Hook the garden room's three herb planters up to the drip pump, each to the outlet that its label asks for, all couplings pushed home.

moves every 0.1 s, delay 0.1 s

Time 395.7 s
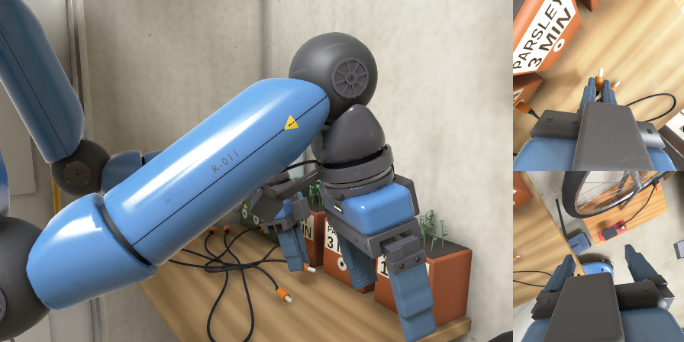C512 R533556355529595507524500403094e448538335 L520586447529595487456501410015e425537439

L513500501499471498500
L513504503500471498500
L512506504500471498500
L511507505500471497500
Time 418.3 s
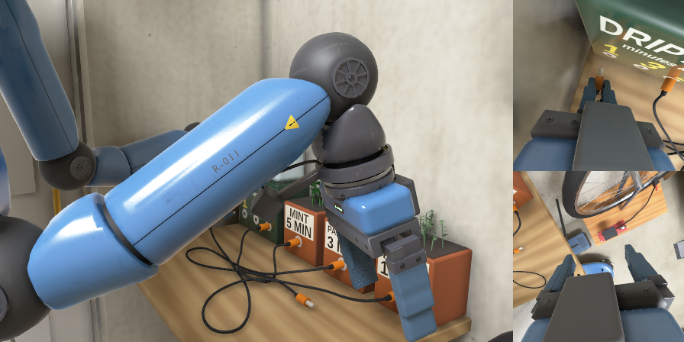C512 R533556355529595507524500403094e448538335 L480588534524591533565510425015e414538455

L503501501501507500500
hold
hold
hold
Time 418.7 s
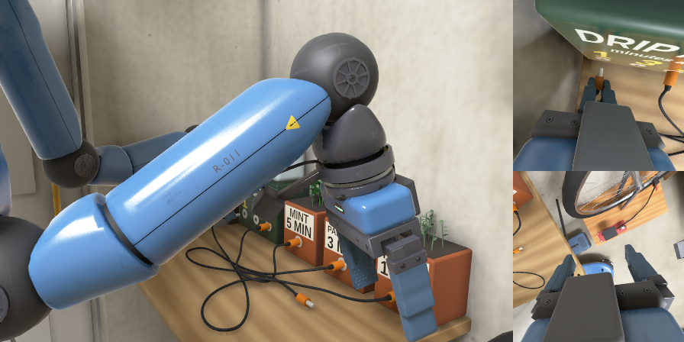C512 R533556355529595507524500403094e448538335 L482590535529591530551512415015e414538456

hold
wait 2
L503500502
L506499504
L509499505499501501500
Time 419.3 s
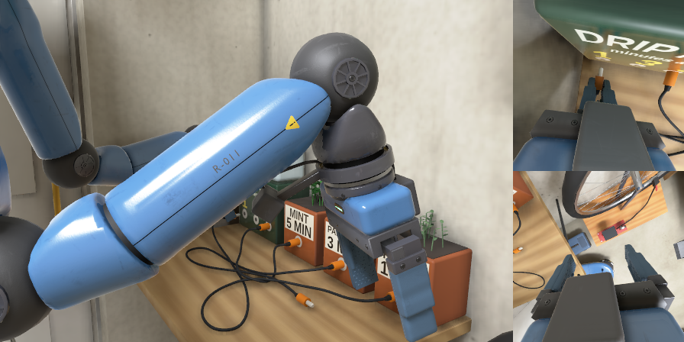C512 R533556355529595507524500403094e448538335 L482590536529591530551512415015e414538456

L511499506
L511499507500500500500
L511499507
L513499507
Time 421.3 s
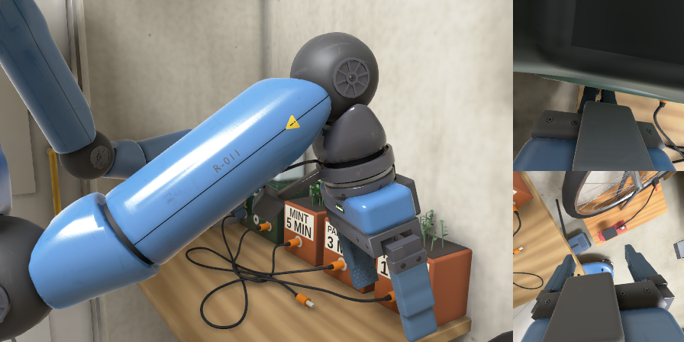C512 R533556355529595507524500403094e448538335 L488589539528591530551512415015e420535461

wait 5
L500499500500500500516
hold
hold
hold
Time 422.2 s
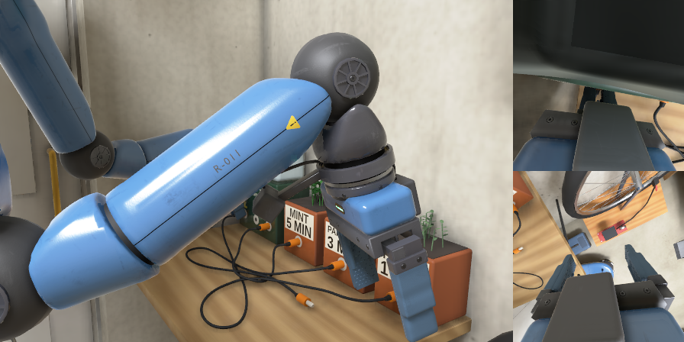C512 R533556355529595507524500403094e448538335 L488589539528591530551512415015e420535461

hold
L499500499
L498499499
L496496497
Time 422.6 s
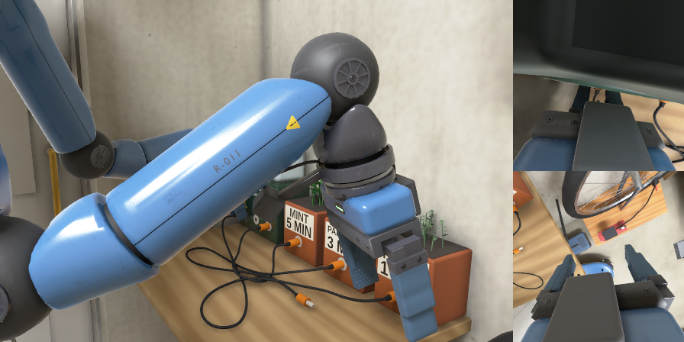C512 R533556355529595507524500403094e448538335 L488589539528591530551512415031e420535461

L494492494500501499500
L492486488500503499500
L493483480500506500500
L499484467499512500500
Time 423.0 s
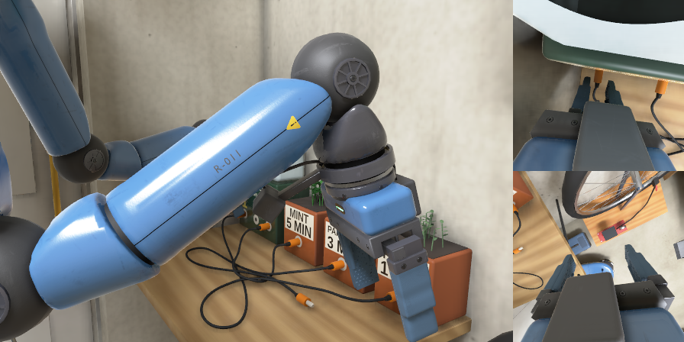C512 R533556355529596507524500403094e448538335 L486587537529591529550512414031e417537458

L506488456498518500500
L513493449498522499500
L517497446498524499500
L520499445498525500500
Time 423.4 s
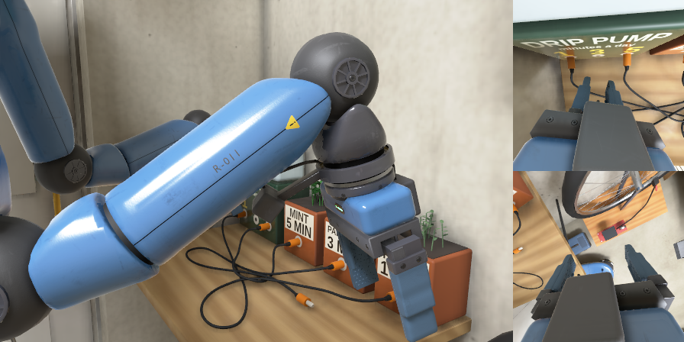C512 R533556355529595507524500403094e448538335 L488580518536591519526510404031e412540450

L521500445498525500500
L521501445498525500500
L522501446498524500500
L522501446498524500500
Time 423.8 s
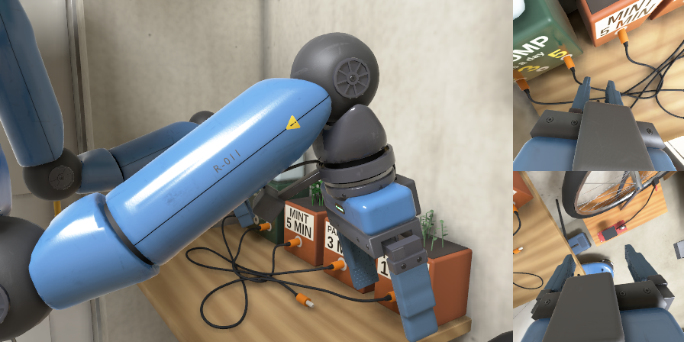C512 R533556355529595507524500403094e448538335 L497580494540592503489508401031e411541445

L521502446497525500500
L522503446497525500500
L522503446498524501500
L521504447498524501500
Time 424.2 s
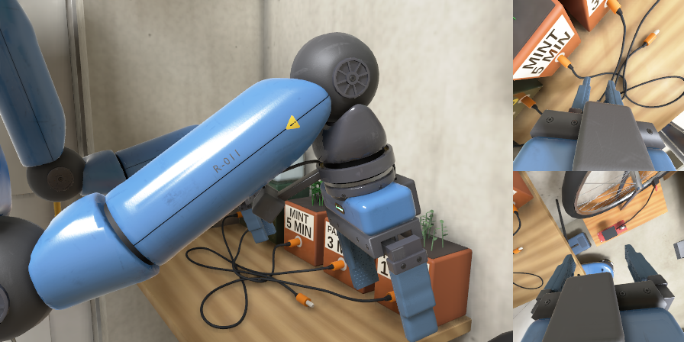C512 R533556355529595507524500403094e448538335 L506581470537592485453505412031e414540443

L521505448498524501500
L520506450498523501500
L518507455498521501500
L512507468499516501500
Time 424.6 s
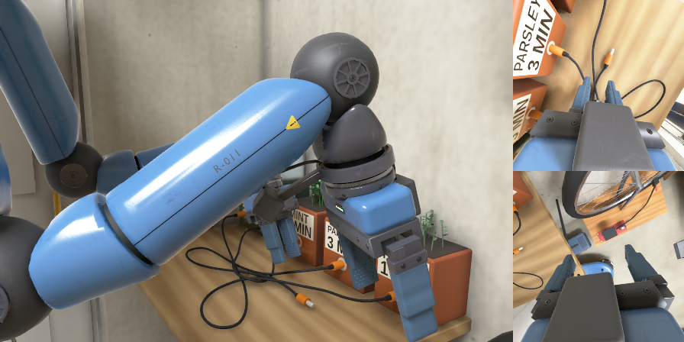C512 R533556355529595507524500403094e448538335 L515584447527592471425502434031e423538441

L507505481499510500500
L503502491
L501500498500501500500
hold
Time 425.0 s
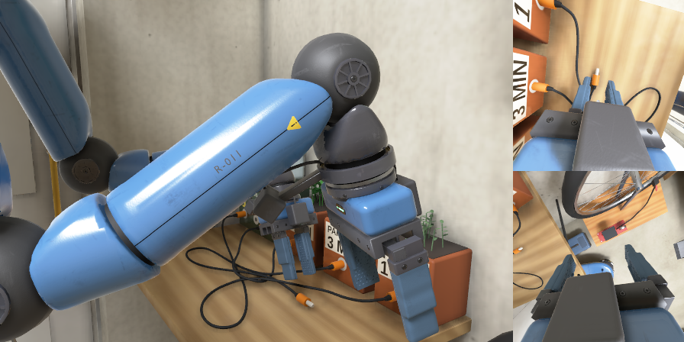C512 R533556355529595507524500403094e448538335 L519586437521592466415500448031e428536440

hold
hold
hold
hold
L500507500500500500494
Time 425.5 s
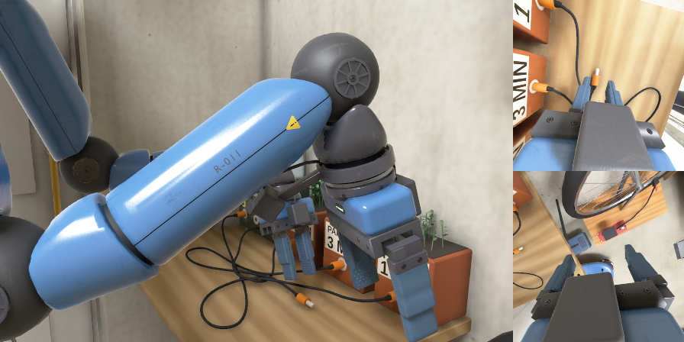C512 R533556355529595507524500403094e448538335 L519586437521592466414500448031e429536440

L501514501
L502520501500501500500
L501522501
L500518501
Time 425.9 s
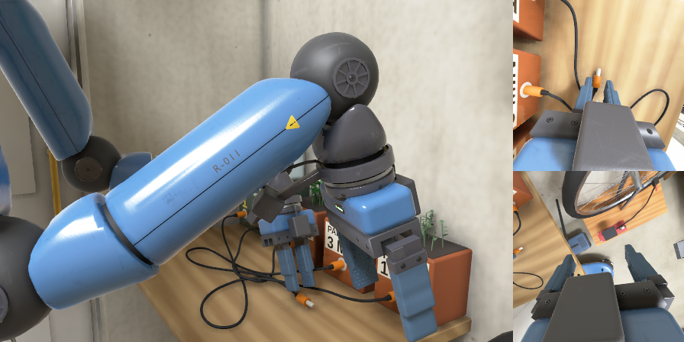C512 R533556355529595507524500403094e448538335 L520593437520592466414500449025e430536441

L500511500
L500505500
hold
hold
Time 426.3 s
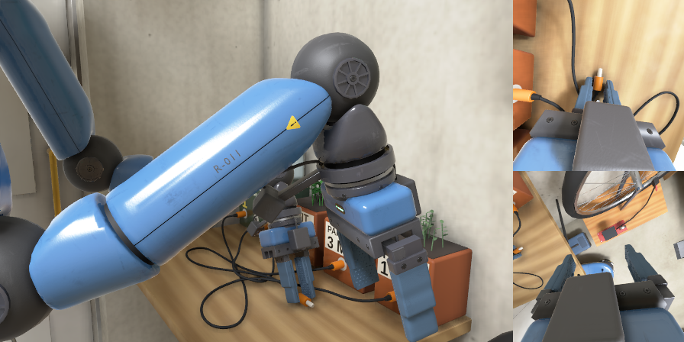C512 R533556355529595507524500403094e448538335 L520597437520592466414500449025e430536441

L500500500500500500476
hold
hold
hold
hold
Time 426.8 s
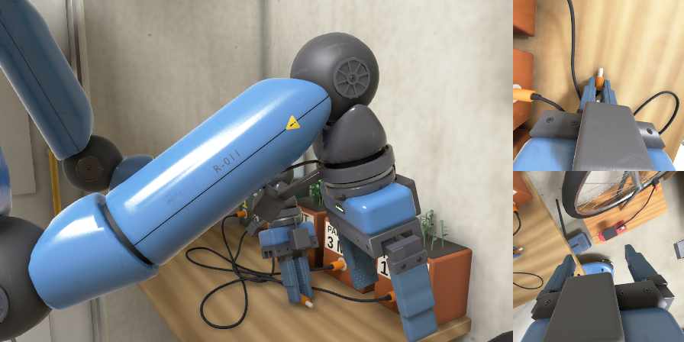C512 R533556355529595507524500403094e448538335 L520597437520592466414500449014e430536441

hold
L499496500
L497490500500498500500
L489483502500493500500
L479479506500488500500
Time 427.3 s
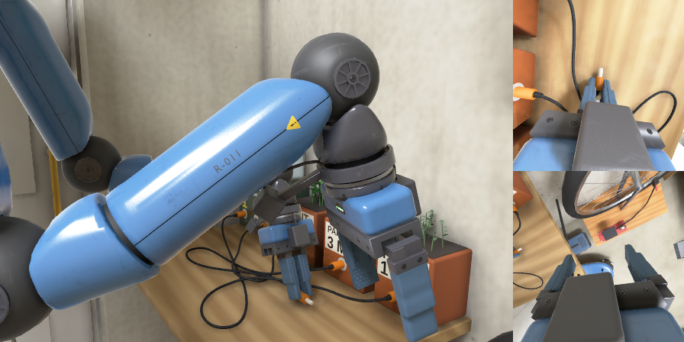C512 R533556355529595507524500403094e448539335 L520596437521592466414500449014e429536441

L471480515500483500500
L466484525500480500500
L466488534500478500500
L468492540500477500500
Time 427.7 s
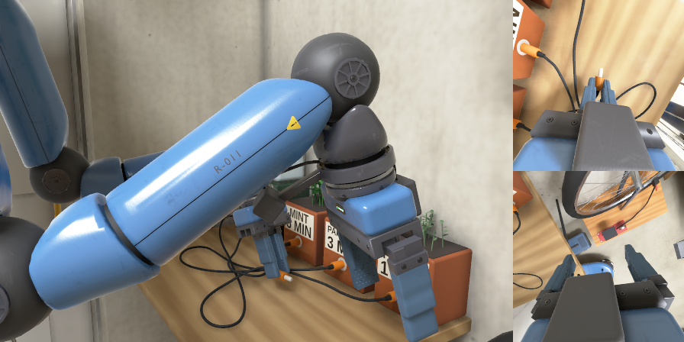C512 R533556355529595507524500403094e448538335 L508587444529592472430501429014e414541439

L472495544500477500500
L475497546500477501500
L477499547500477501500
L478500548500477500500
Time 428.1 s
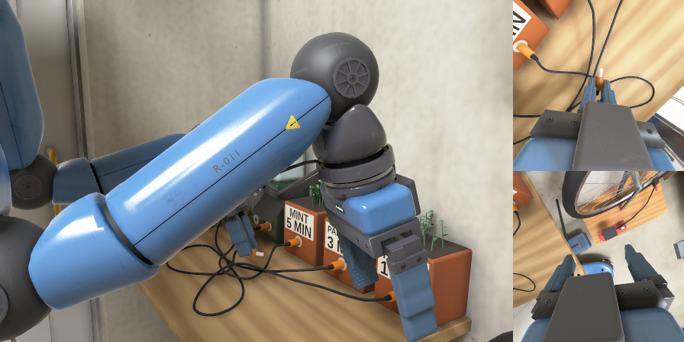C512 R533556355529595507524500403094e448538335 L495584463537592483459500409014e403542437

L480501549501477500500
L483502550501477501500
L486503552500477501500
L489503553500477500500
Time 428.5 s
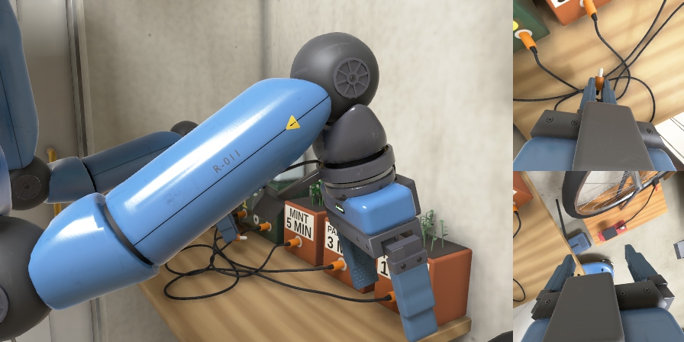C512 R533556355529595507524500403094e448538335 L486585485540592497493500400014e401542437

L494505553501477500500
L500506552501477501500
L508506548501478501500
L513506542501480500500
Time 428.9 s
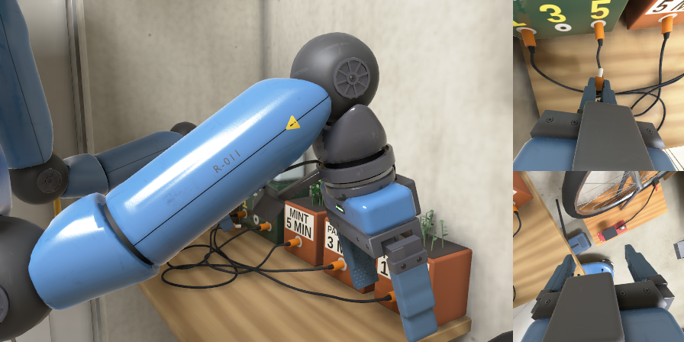C512 R533556355529595507524500403094e448539335 L483587508538592511528499404014e406541444

L514505530500485500500
L512503517500490500500
L507501507
hold
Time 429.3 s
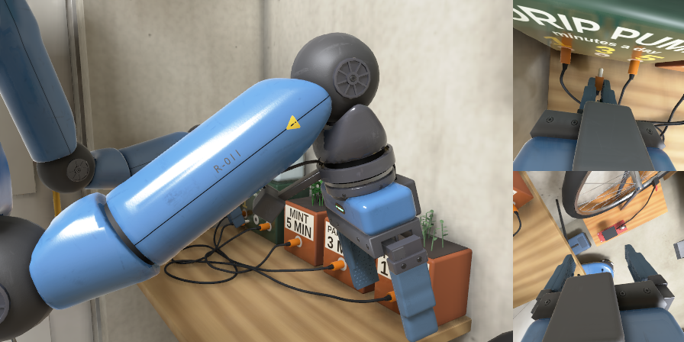C512 R533556355529595507524500403094e448538335 L488589521534592519549499413014e414539453

hold
hold
hold
hold
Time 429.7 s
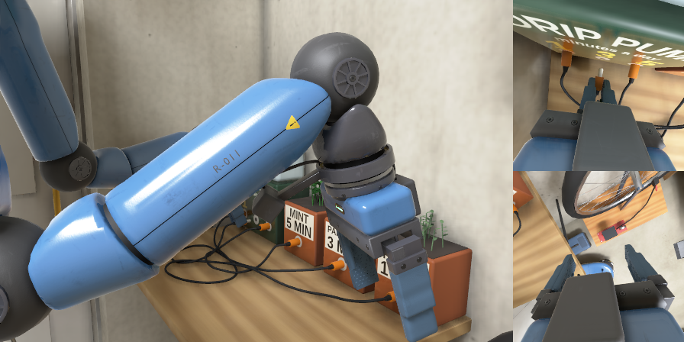C512 R533556355529595507524500403094e448538335 L489589522534592520551500414014e414539453

hold
L503499502
L507499504
L510499506
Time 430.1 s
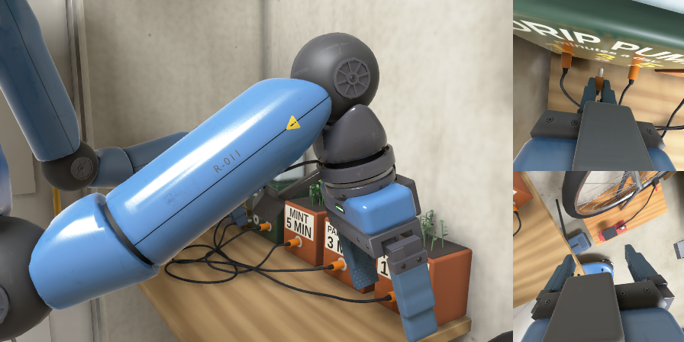C512 R533556355529595507524500403094e448538335 L490589523534592520551500414014e415538453

L511499507
L511499507
L511499507
L513498508
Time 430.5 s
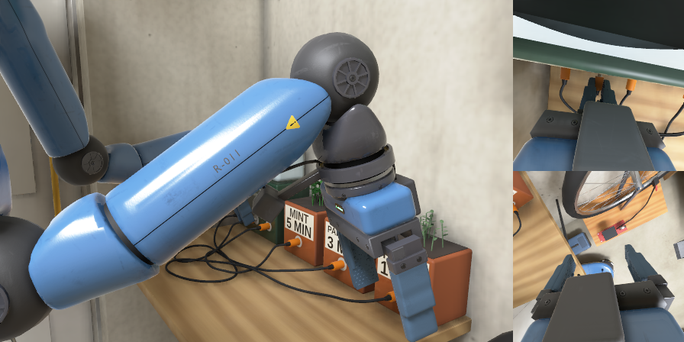C512 R533556355529595507524500403094e448538335 L494589525533592520551500414014e419537457

L514498509
L516498510502499498500
L517498511
L516498510502500496500
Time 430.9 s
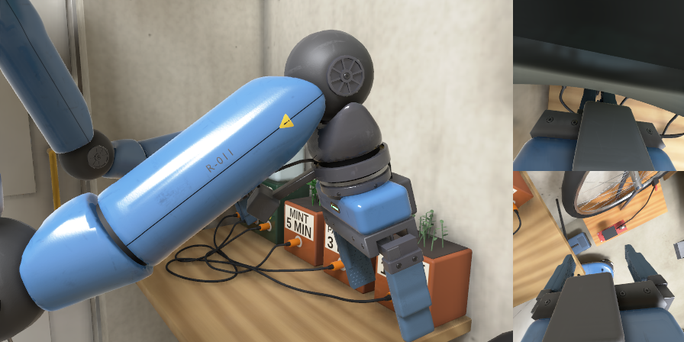C512 R532555354529595508524500403094e448538335 L496589526531593519551500414014e422535460

hold
L514498509503500496500
hold
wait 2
L511498507
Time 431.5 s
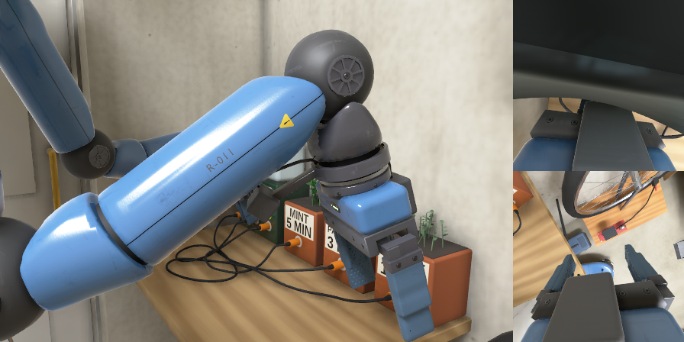C512 R532555354529595507524500403094e448538335 L496589526532593518551500414014e422535460

L506498504502500497500
L502498501
L499499499
hold
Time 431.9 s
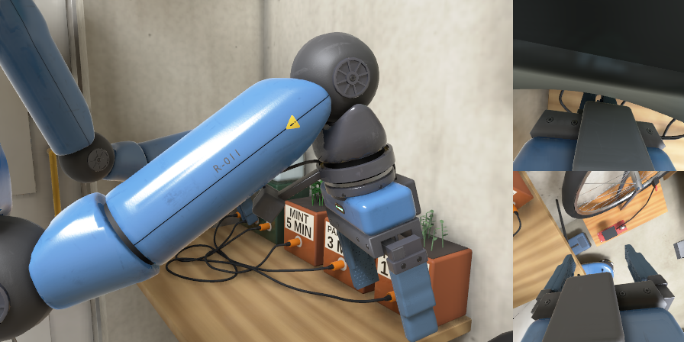C512 R533556355529595507524500403094e448539335 L496589526532593519551500414014e421536458

hold
L500498498500500500516
hold
L499498498
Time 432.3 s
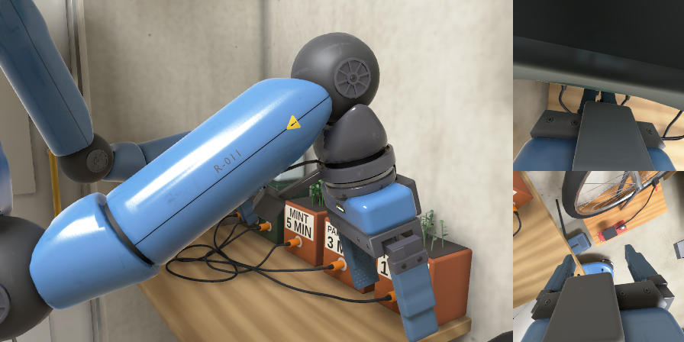C512 R533556355529595507524500403094e448539335 L496589526533592520551500414014e420536458

hold
hold
hold
hold
hold
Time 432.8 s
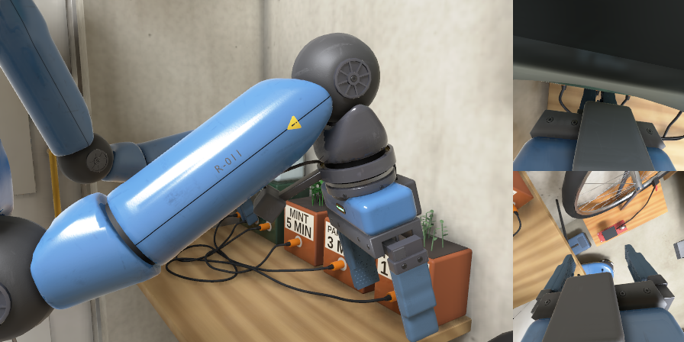C512 R533556355529596507524500403094e448538335 L496589526533592520551500414014e420536458

hold
hold
hold
L498497499
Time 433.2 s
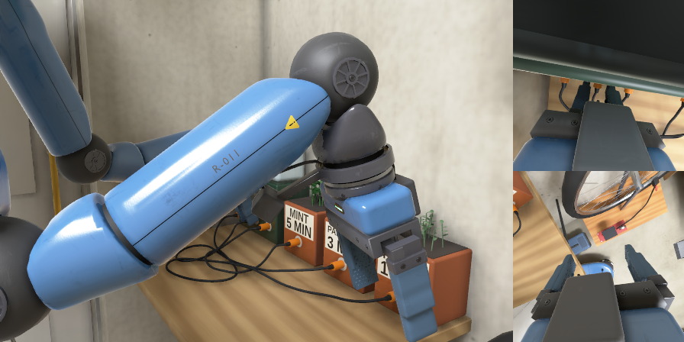C512 R533556355529595507524500403094e448538335 L496589526533592520551500414030e420536458

L494492497
L489485494
L483478490
L476472486
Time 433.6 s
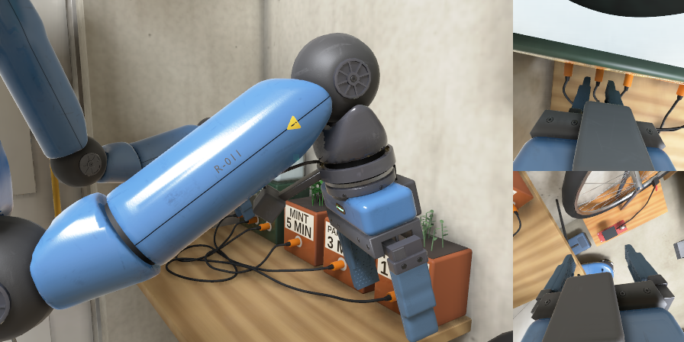C512 R533556355529596507524500403094e448539335 L493585525533592520551500414030e418537456

L471469483
L470469482
L471471483
L478478487
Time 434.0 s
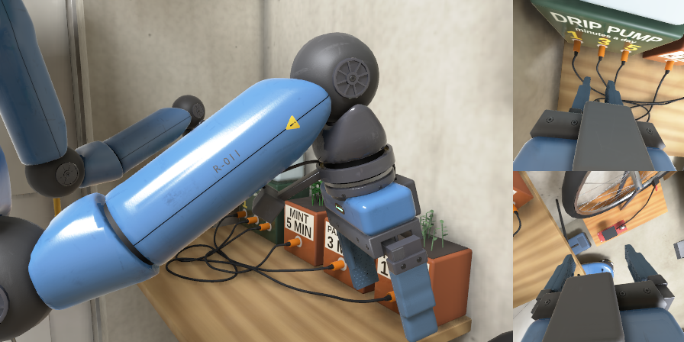C512 R533556355529595507524500403094e448538335 L480571517534592520551500414030e410540449

L486486492
L493494496
hold
hold
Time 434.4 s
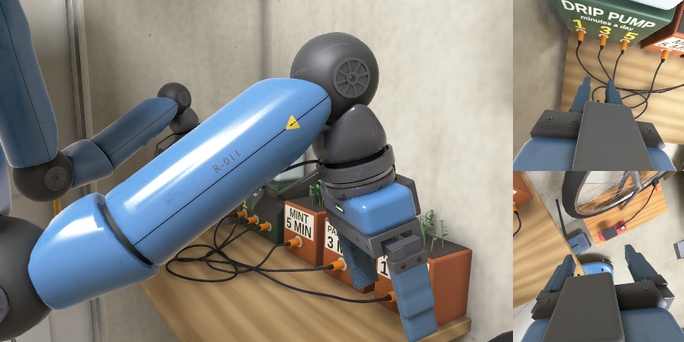C512 R533556355529595507524500403094e448538335 L474565513534592520551500414030e406541446

hold
hold
hold
hold
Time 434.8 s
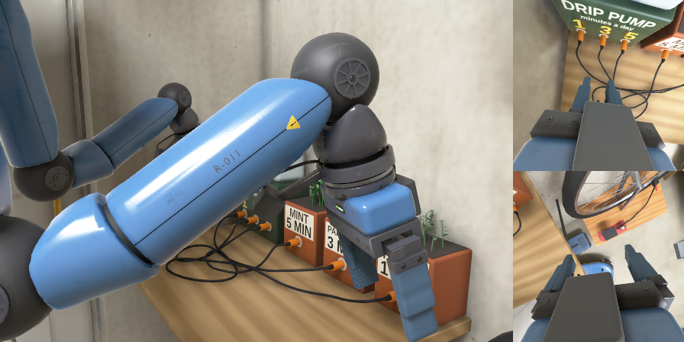C512 R533556355529595507524500403094e448538335 L475566513533592520551500414030e406541446

hold
hold
hold
hold
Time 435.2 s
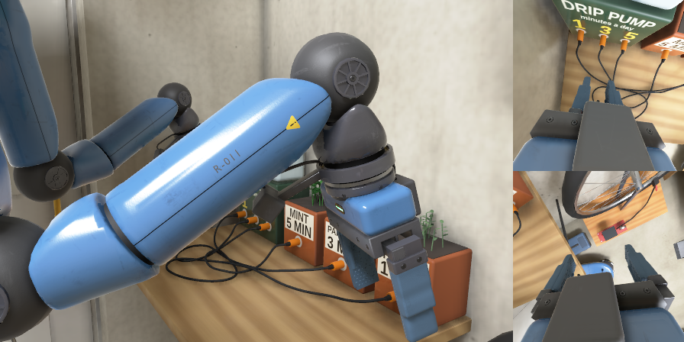C512 R533556355529595507524500403094e448538335 L475566513533592520551500414030e406541446

done
